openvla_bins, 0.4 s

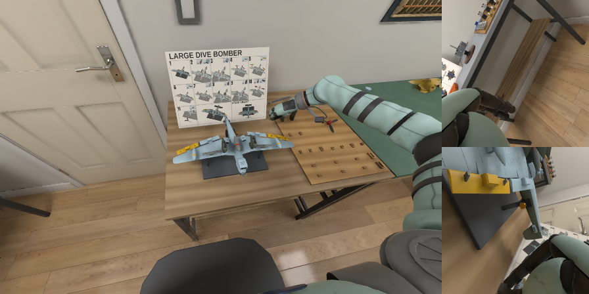R 216 -119 636, -12 21 97, -99 8 -14, 0, tips 13 29 105, 14 46 106, 6 38 53. L -572 335 275, 2 75 66, 100 -4 1, 81, tips 13 10 103, 18 -89 104, 3 -90 105. Base. Camera 1340, 3 -60 -80

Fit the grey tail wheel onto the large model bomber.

56 117 107 127 124 134 0 130 128 128 128 128 128 128 128 128 128 128 128 128 128 128 255 128 128 128 128 128 128 128 128 128 128 128 128
